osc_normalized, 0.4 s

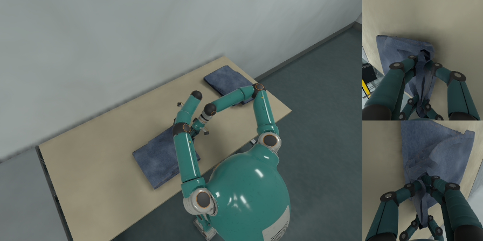R 430 0 78, 0 59 -81, 0 81 59, 0, tips 0 -11 142, 12 6 145, -12 6 147. L 552 -1 72, 0 57 -82, -1 -82 -57, 0, tips 0 14 143, 12 -3 147, -12 -3 146. Base. Camera -15 434 1195, 43 -35 -83, -60 -80 3

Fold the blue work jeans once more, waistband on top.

[0.001, 0.018, 0.011, 0.000, 0.000, 0.000, 0.45, 0.000, -0.226, 0.086, 0.000, 0.220, 0.059, 0.000, 0.256, 0.067, 0.001, 0.016, 0.009, 0.000, 0.000, 0.000, 0.45, 0.000, 0.221, 0.083, 0.000, -0.279, 0.069, 0.000, -0.261, 0.067, 0.000, 0.000, 0.000]
